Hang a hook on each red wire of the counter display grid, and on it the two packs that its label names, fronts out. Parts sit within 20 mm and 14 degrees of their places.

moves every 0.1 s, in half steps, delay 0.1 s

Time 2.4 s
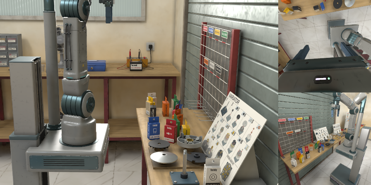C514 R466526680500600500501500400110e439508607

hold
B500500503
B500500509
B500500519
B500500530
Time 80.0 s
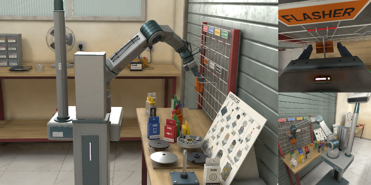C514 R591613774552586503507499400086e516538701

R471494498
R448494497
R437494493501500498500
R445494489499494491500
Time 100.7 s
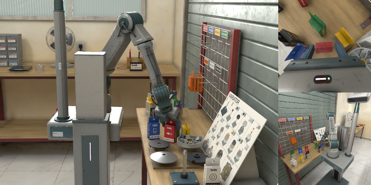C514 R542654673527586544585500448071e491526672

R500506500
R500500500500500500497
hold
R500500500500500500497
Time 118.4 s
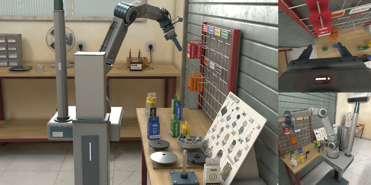C514 R560575791551586492486499401086e483517721

R436586524502554501500e523520548
R434586524502556501500
R435586522501556503482
R433586523499556502500
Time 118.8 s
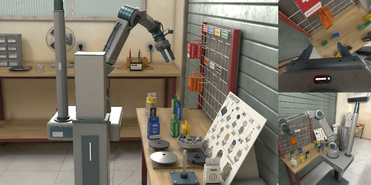C514 R546593796544586474448500415079e488522732

R432586525500556500500
R432586525500556500500e527540562
R432586525502554501500e526544558
R437588522502550501500e523544557
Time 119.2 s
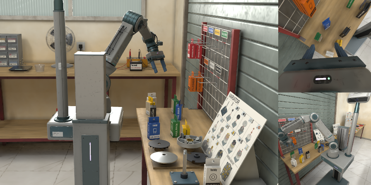C514 R532611801530586459419500442068e493530746

R442590520501546503500e519546553
R459590515501534503500e518542545
R475586510500520500500e518540534
R488568504500508500500
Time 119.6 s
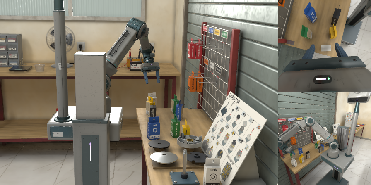C514 R522630804518586453407500464068e497539756

R496546501
R500522500502500501500
R500508500
hold
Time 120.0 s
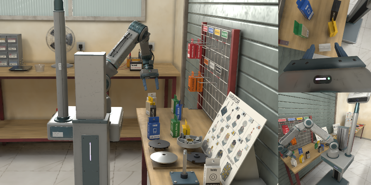C514 R522637805517586453406500465068e498542758

hold
hold
R501522503
R502546505499502497500
R502564505e517536525
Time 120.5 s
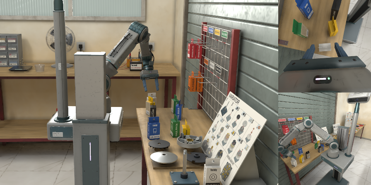C514 R522641805518586453406500465068e499544760

R501566503498500499497
R503558499
R500544500500500500497
R499524502
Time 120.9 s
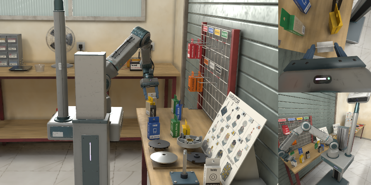C514 R522653805518586452406500466062e501551764

R500508500500500500497
hold
R501500498500500500497
hold
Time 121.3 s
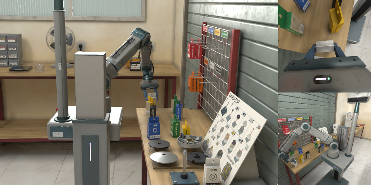C514 R522655805518586452406500466056e502551764

R500500500500500500497
hold
R500498500500500500497
hold
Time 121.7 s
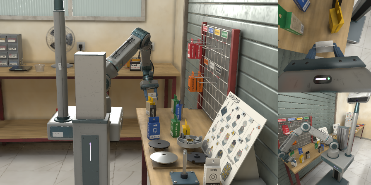C514 R522655805518586452406500466053e502551764

hold
hold
R504480495500496500497
R509460486500492500500
R523446464502482501500e498452453
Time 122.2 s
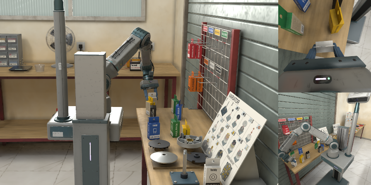C514 R523652805519586452407500464053e501548762

R539444444500470500500e498440434
R552446429500460500500e493434423
R554450424500456500500e486434419
R555450422500456500500e479436414
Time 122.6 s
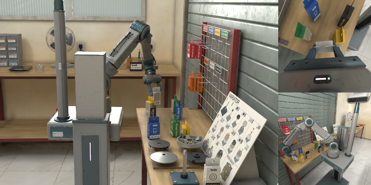C514 R532641793529586458418500443053e499535747

R558450421500456500500e473440414
R557452422498456499500e466444416
R555452422498458499500e461450418
R555452422500458500500
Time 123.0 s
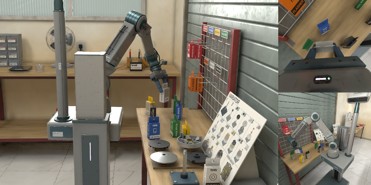C514 R544630776541586469440500420053e493523729

R555452422500456500500
R555454422500456500500
R555454422500456500500
R555454422500456500500
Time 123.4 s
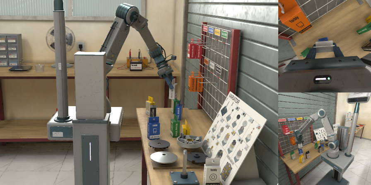C514 R555621759548586484468500405053e481515714

R554454424498458499500
R554458430498460499500
R550464441500464500500
R544476460500476500500e504502465
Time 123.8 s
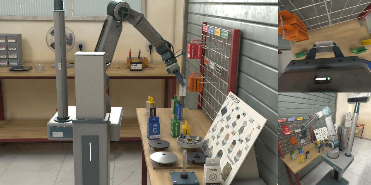C514 R566611744551586499498500400053e474512706

R533490478498486499500e517506474
R522498493
hold
hold
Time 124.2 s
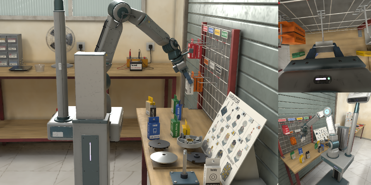C514 R573609739551586503507499400053e477513702

hold
hold
R504502501503498499500
R508504503
R514506503
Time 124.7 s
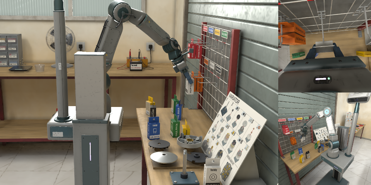C514 R573610740551586504508500400053e477513702

R522508504
R527510503
R531512502
R537508502
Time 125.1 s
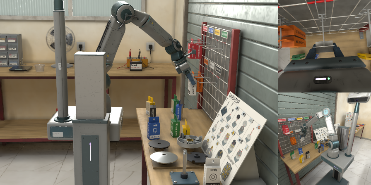C514 R578611740551586504508500400053e483516701

R544502503
R549500505
R549500505
R541502504
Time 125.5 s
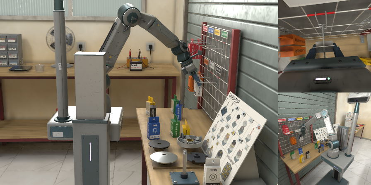C514 R587612741551586504508500400053e492520700

R529504502
R515504501
hold
R500500500
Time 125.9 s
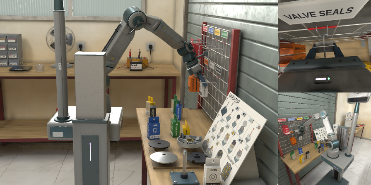C514 R593613741551586504508500400053e495522700

hold
hold
R500500500500500500533
Re502502494
hold
